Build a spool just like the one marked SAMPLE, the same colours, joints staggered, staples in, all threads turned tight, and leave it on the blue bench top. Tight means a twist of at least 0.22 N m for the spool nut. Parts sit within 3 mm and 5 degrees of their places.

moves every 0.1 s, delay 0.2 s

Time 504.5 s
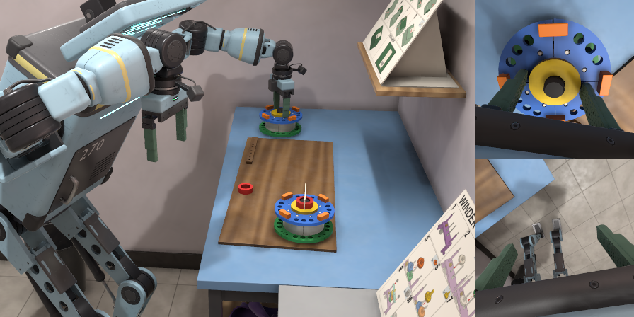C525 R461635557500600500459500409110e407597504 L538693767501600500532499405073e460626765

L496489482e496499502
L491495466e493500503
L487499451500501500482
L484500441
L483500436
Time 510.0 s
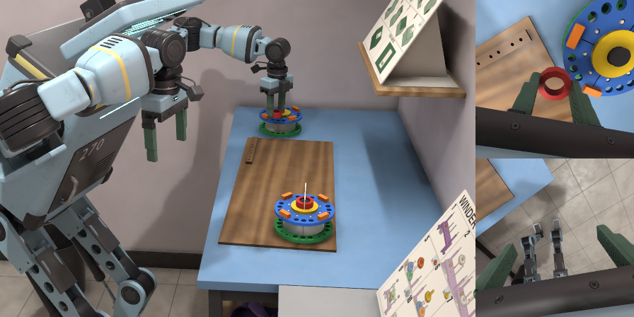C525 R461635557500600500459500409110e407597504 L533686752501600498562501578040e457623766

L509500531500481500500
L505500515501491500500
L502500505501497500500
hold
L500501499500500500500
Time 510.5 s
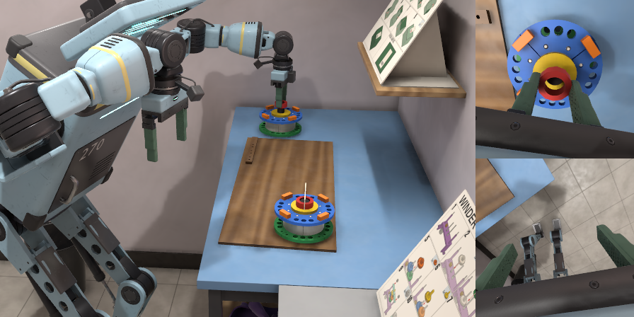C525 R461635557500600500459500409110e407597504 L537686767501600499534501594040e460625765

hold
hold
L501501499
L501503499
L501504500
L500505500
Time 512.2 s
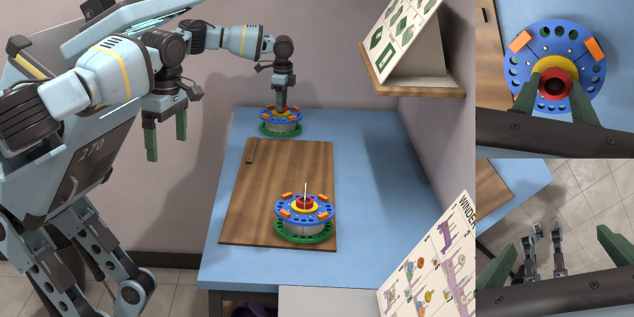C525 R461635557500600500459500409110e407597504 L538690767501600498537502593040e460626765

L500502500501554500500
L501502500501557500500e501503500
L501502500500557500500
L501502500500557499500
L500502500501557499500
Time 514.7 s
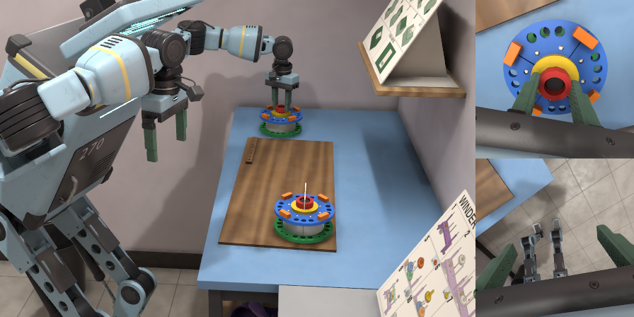C525 R461635557500600500459500409110e407596504 L538690766502600498437503578040e460626765

L500501501501525501500
hold
L500501500501501500500
hold
hold
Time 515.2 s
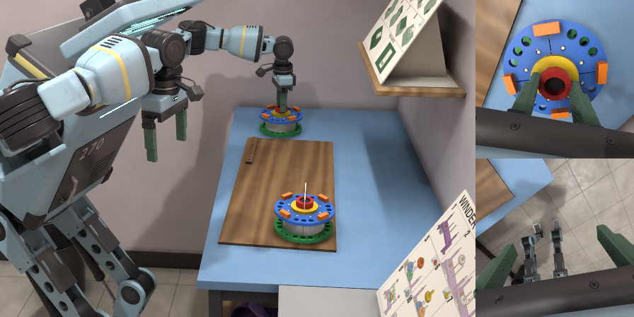C525 R461635557500600500459500409110e407596504 L538690766501600498483502599040e460626765

L499501500501500500512
hold
L500500501
hold
L500499500500497500500
L500500499500483500500
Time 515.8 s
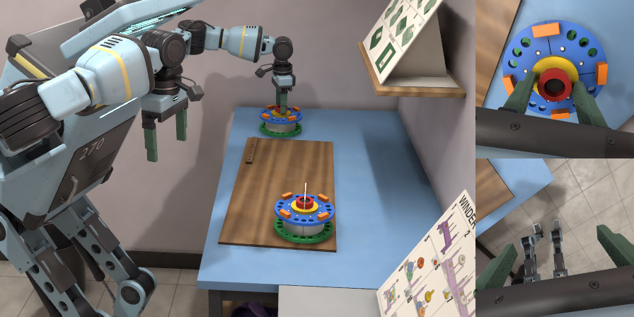C525 R461635557500600500459500409110e407596504 L538690767501600498483502599052e460626765

L500500500500467500500
L500500500500455500500
L499500499500448500500e500504501
L499500499500447501500
L500500499500446500500
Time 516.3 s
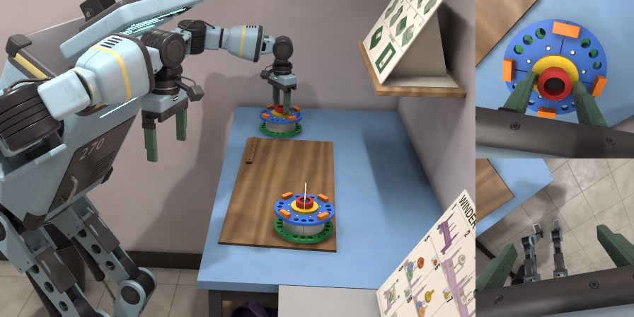C525 R461635557500600500459500409110e407597504 L538690766502600499435502576052e460626765

L500500499500446500500
L500500499500446500500
L501500499500446500500
L501500499500446500500
L501500500500446501500
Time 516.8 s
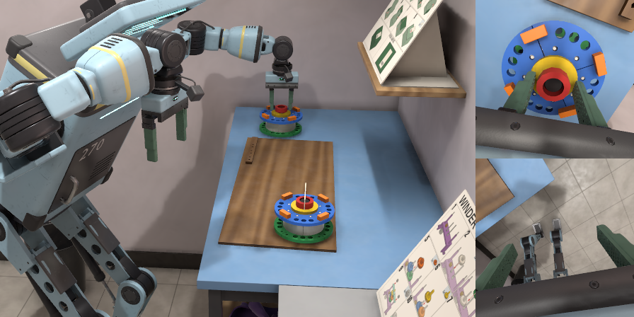C525 R461635557500600500459500409110e407597504 L537690766501600499400501494052e460626765

L501500500500446501500
L501500500501446500500
L500500500501446500500
L500500500500446500500
L501500501500446500500
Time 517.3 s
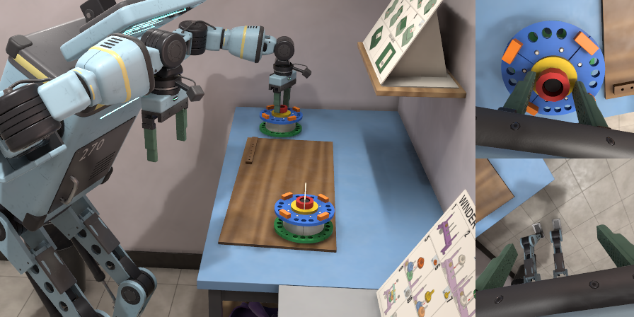C525 R461635557500600500459500409110e407597504 L538690766500600500453500412052e461626765

L501500501500446500500e501503500
L501500501500446500500
L500500500500446500500
L500500500500445500500
L500500501501446500500
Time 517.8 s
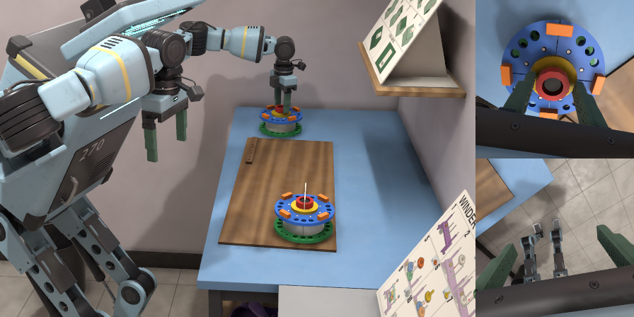C525 R461635557500600500459500409110e407597504 L538690766500600499560499420052e461627765

L500500501501448500500
L500500501500452500500
L500500500500459500500
L500500500500476500500
hold
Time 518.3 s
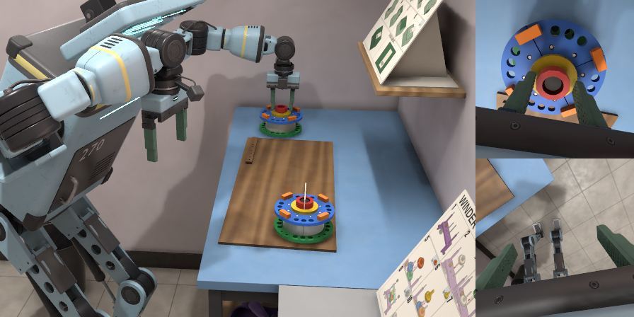C525 R461635557500600500459500409110e407597504 L538690766500600499600500496052e461626765

hold
hold
L500500500500500500476
L500500500500503499500
L500501500500517499500
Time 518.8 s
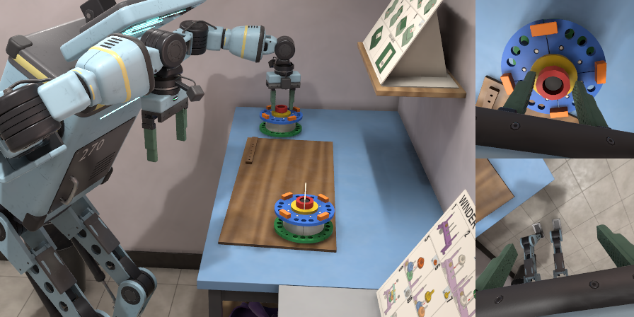C525 R461635557500600500459500409110e407597504 L538690766500600498599500517050e461626765

L500502500500533500500e500505501
L500502500500545500500
L500502499500552500500
L500502499500554500500
L500502499500554500500
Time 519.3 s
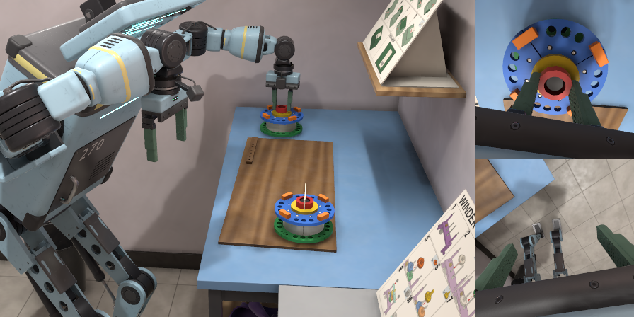C525 R461635557500600500459500409110e407597504 L538690766500600499589499454040e461627765

L500502498500554500500
L500502498499555500500
L500502499499555500500
L500502499500554500500
L499502499500555500500
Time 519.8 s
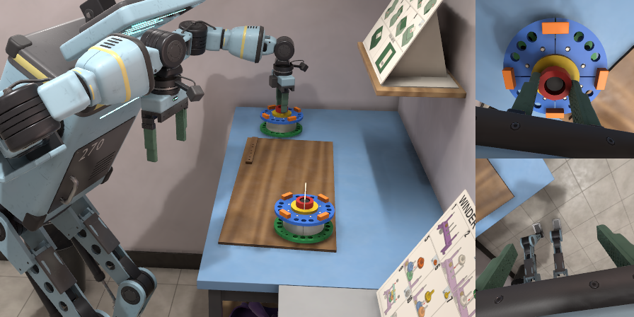C525 R461635557500600500459500409110e407597504 L538690766501600500508500400040e461626765

L499502499499554501500
L499502499500554501500
L499502499500555501500e498504501
L499502500499554501500
L499502500500555501500
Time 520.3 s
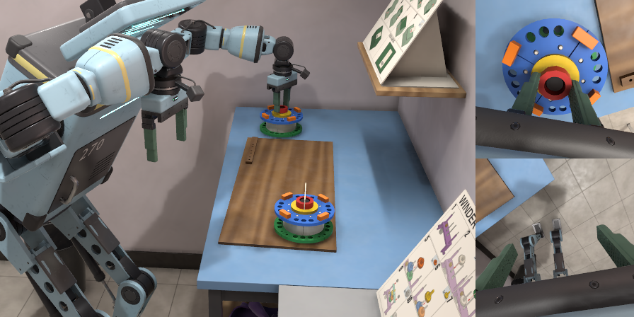C525 R461635557500600500459500409110e407597504 L538690766501600500419501442040e460626765

L499502500500554501500
L499502500500554501500
L499502501500555501500
L499502501500555501500
L499502501500555501500
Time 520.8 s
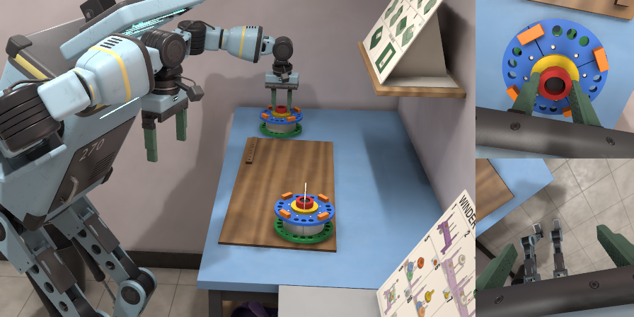C525 R461635556500600500459500409110e407597504 L538691766502600499408502539040e460626765

L499502501500553501500
L499502502501549500500
L499501502501541500500
L500501502500523501500
L500501501501508500500
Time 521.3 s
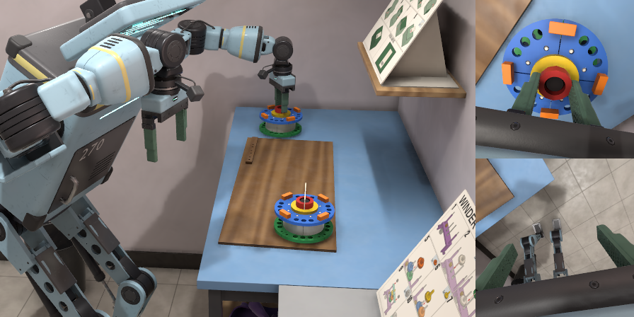C525 R461635556500600500459500409110e407597504 L538691766502600498477502597040e460626765

hold
hold
hold
L500501500500500500512
hold
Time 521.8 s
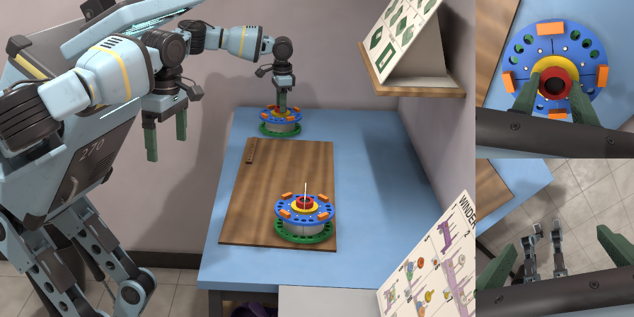C525 R461635557500600500459500409110e407597504 L537691767502600498484502599040e460626765

L501500500
hold
L500499500501497500500
L500499500500483500500
L500500500500467500500
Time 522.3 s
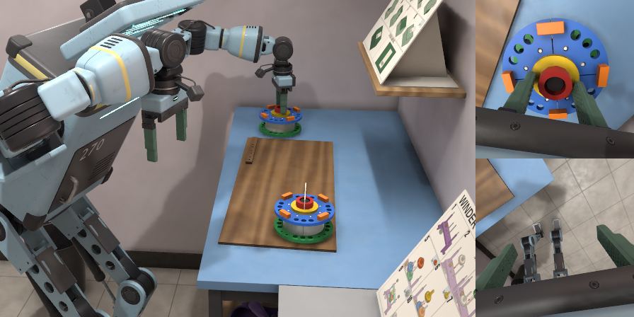C525 R461635557500600500459500409110e407597504 L538691767502600499482502598052e460626765

L500500500500455500500e500504501
L499500500500449500500
L500500500500446500500
L499501500500446501500
L500500500500446500500
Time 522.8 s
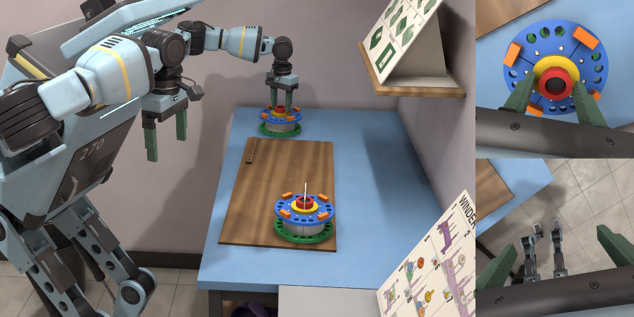C525 R461635557500600500459500409110e407597504 L538691767502600499415502553052e460626765

L500500500500446500500
L499500500500446500500
L499500499500446500500
L500500500500446500500
L500500500500447500500
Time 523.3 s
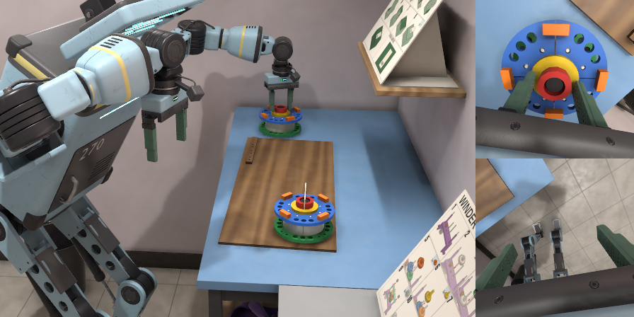C525 R461635557500600500459500409110e407597504 L537691767501600499407501464052e460626765

L500500499500446500500
L500500499500445500500e501502500
L500500499500446500500
L500500500500447500500
L500500500500446500500
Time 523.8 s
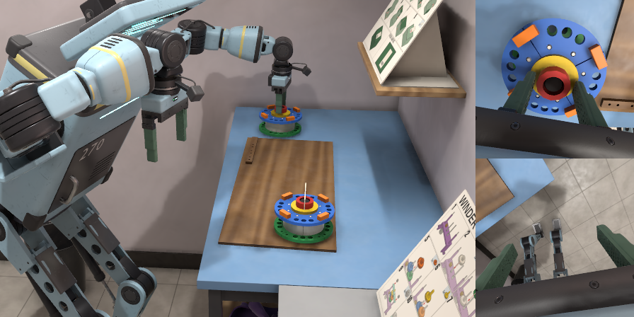C525 R461635557500600500459500409110e407597504 L537691766501600499482500402052e460626765

L501500500500446500500
L501500500500446500500
L500500500500446500500e499504501
L500500500500446500500
L501500500500447499500
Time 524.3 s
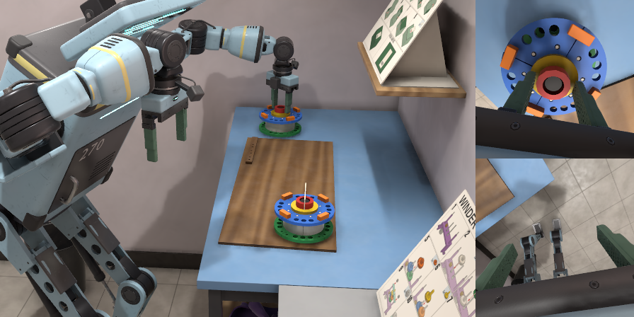C525 R461635557500600500459500409110e407597504 L537691766500600499581500441052e460626765

L500501500500451500500
L500499500500459500500
L500500500500476500500
hold
hold
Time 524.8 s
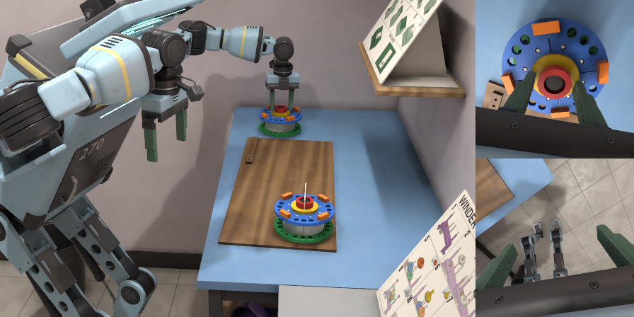C525 R461635557500600500459500409110e407597504 L538691766500600499599500516052e460626765

L500500500500500500500
hold
L500500500500500500476
hold
hold
hold
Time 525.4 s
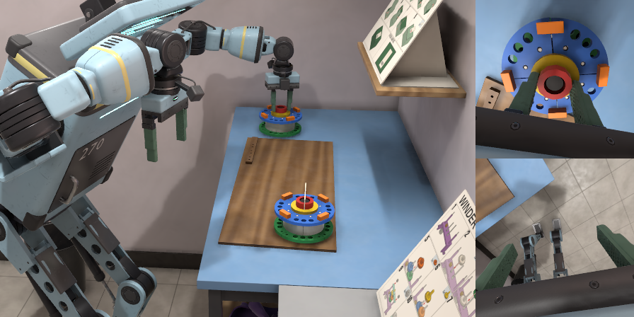C525 R461635557500600500459500409110e407597504 L538691766500600499599500517040e460626765

L500500501500503500500
L500500500500517500500
L500501500500533500500
L500502500500545500500
L500502500500551500500
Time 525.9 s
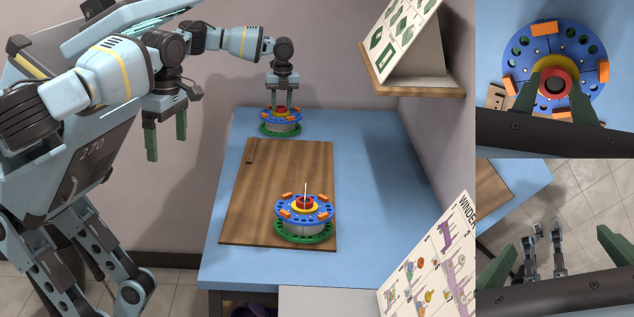C525 R461635557500600500459500409110e407597504 L537691766500600499600500491040e460626765

L501502500500554500500
L501502500500554500500
L500502500500554500500
L500502499500555500500
L500502499500555500500
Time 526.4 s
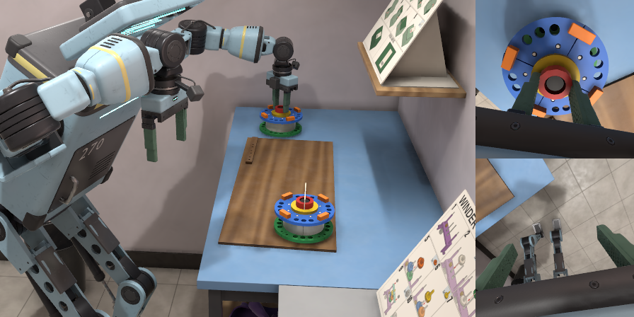C525 R461635557500600500459500409110e407597504 L537691766501600499556499417040e460626765

L500502499500554500500e499504501
L500502499500554500500
L500502499500554500500
L500502499500554500500
L500502500500555500500
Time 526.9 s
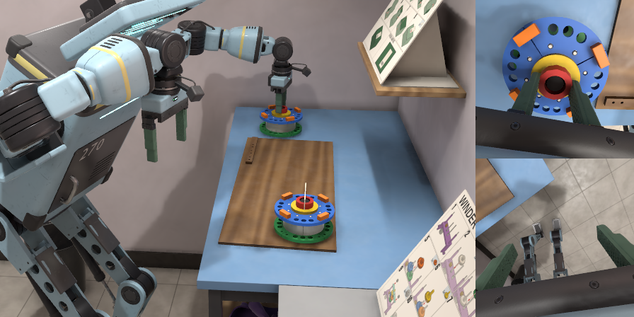C525 R461635557500600500459500409110e407597504 L537691767501600499449500414040e460626765

L500502500500555500500
L500502500500555500500
L500502500500554500500
L500502500500554500500
L500502500500554500500
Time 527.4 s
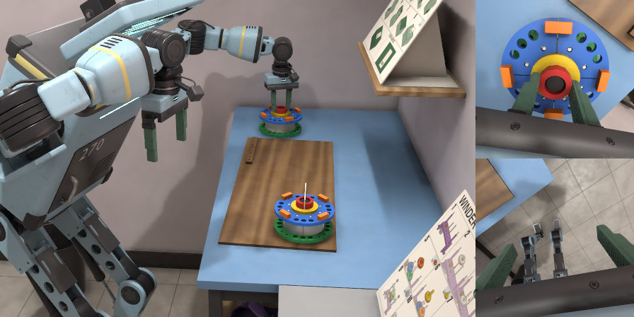C525 R461635557500600500459500409110e407597504 L537691767502600499400502500040e460626765

L500502500500554500500
L500502500500554500500e502503500
L500502500500554500500
L500501500500549500500
L500501500500540500500
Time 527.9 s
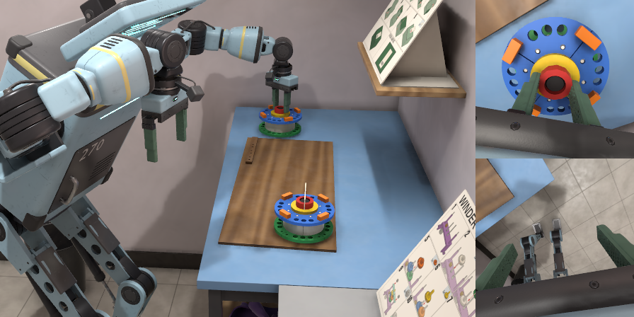C525 R461635556500600500459500409110e407597504 L538691766502600498448502585040e460626765

L500501500500524500500
hold
L500500501500501500500
hold
hold
